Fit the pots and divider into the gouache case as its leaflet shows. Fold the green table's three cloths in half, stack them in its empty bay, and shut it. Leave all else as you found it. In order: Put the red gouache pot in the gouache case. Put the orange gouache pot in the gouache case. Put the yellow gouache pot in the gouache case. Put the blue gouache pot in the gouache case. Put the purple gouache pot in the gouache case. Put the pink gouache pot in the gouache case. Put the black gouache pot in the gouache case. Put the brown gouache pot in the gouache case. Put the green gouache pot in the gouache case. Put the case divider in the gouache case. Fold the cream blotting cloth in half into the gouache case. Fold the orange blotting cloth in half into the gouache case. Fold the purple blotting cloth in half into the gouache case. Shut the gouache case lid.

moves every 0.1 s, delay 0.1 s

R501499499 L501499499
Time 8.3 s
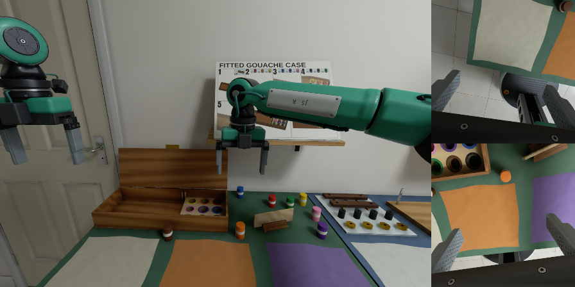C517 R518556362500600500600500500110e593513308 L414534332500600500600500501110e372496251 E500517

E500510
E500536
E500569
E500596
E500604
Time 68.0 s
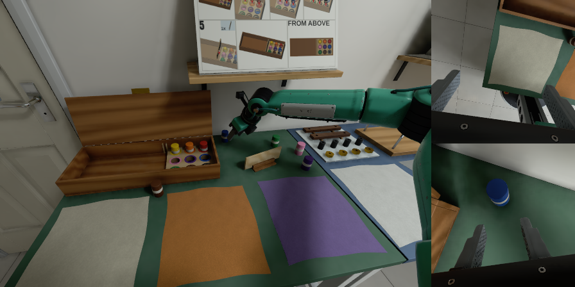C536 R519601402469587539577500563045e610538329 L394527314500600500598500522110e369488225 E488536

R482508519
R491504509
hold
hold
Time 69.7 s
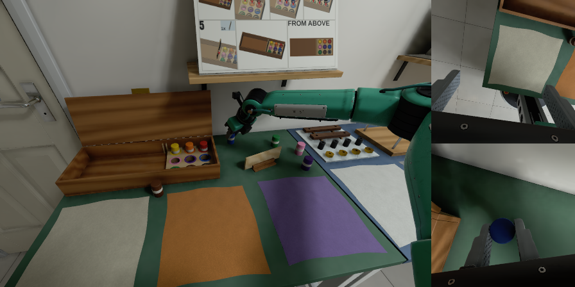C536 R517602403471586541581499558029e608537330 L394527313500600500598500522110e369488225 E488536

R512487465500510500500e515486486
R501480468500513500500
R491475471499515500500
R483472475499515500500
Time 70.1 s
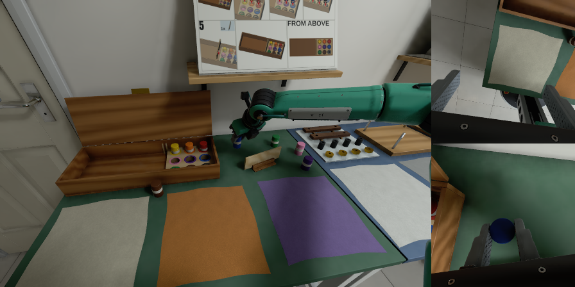C536 R521597391477586545588500547029e615532324 L394527314500600500598500522110e369488225 E488536

R474476479500514500500
R468483483500512500500
R463491486500509500500e461484514
R460496489500507500500e458486514
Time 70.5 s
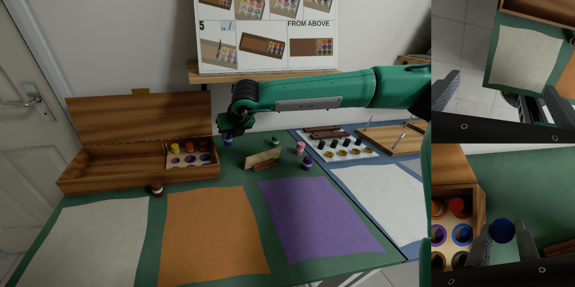C536 R510588381487586548596500526029e606524326 L394527314500600500598500522110e369488226 E488536

R459497490500506500500e456489514
R460500491500506500500e457493513
R470512493500504501500
R481525495500502501500
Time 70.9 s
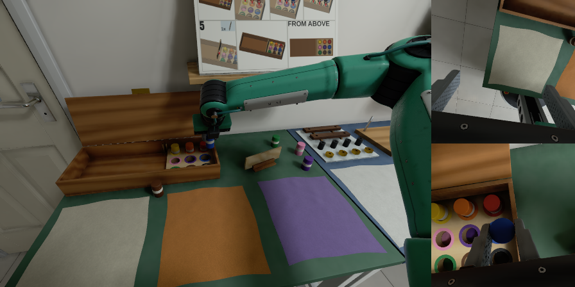C536 R493588378492587549598499518029e588519332 L394527314500600500598500522110e369488226 E488536

R494527498
R501522499
R503511499
R502504499
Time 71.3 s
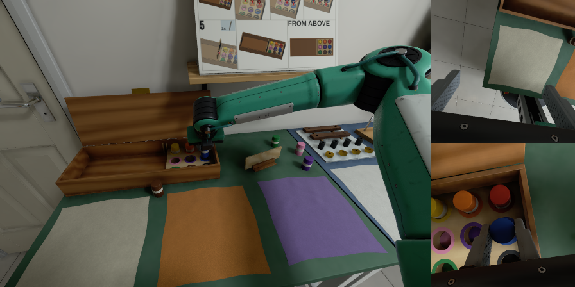C536 R490598377492587549599500517029e583523335 L394527313500600500598500522110e369488225 E488536

hold
R501499499500501500500
hold
hold
R500501500
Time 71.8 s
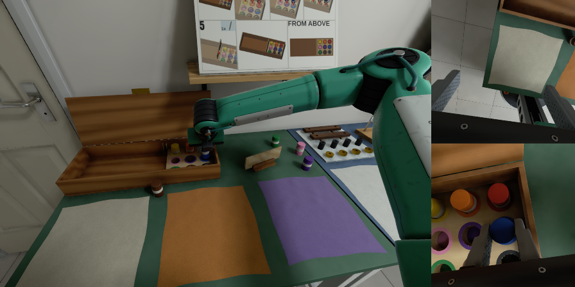C536 R490599377492587549599500516029e583524335 L394527313500600500598500522110e369488225 E488536

R500503500
R501504499
R501503499
R501504499
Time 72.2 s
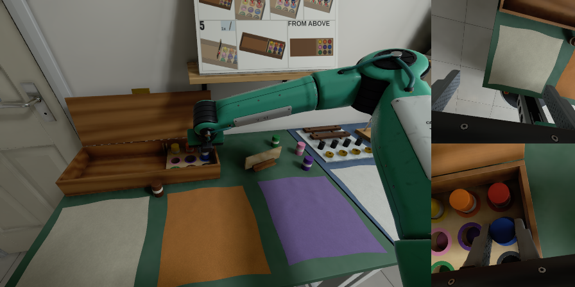C536 R490600377492587549599500516029e582524336 L394527314500600500598500522110e369488225 E488536

R501505499
R501507499
R501508499
R501507499
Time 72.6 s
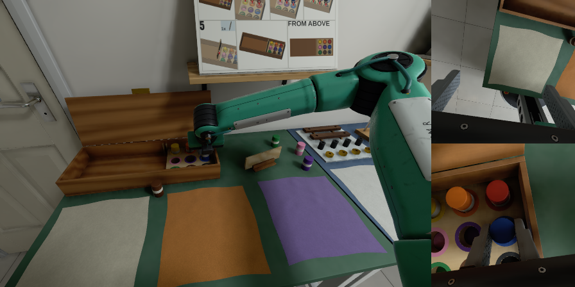C536 R490602377492587549599500516029e582526336 L394527314500600500598500522110e369488225 E488536

R501506499
R501505499
R501503499
R501503500
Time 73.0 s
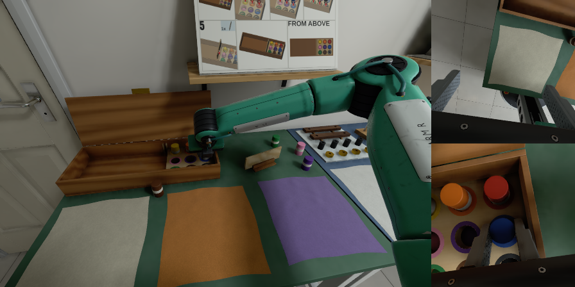C536 R490605377492587550599500516029e582527337 L394527314500600500598500522110e369488225 E488536

hold
hold
R501502500500500500510
R501501500500500500505
hold
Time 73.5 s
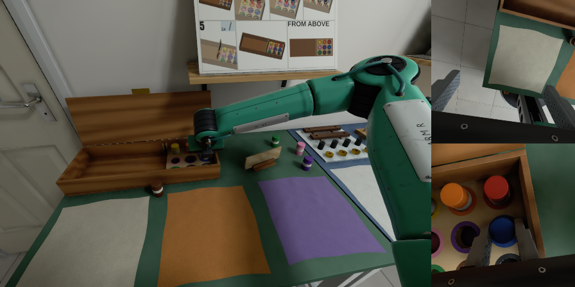C536 R490605377492586550599500516032e581527337 L394527314500600500598500522110e369488226 E488536

hold
hold
hold
hold
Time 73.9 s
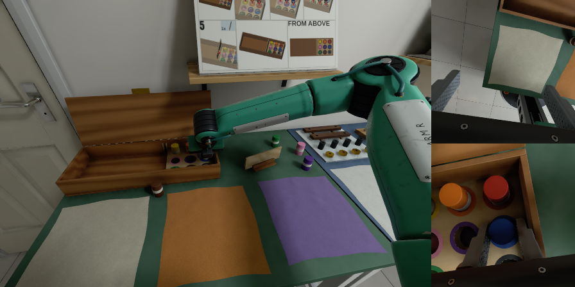C536 R490606377492587550599500516034e581527337 L394527314500600500598500522110e369488225 E488536

hold
R502490494
R503480489e504487494
R509470484e511481490
R516466482
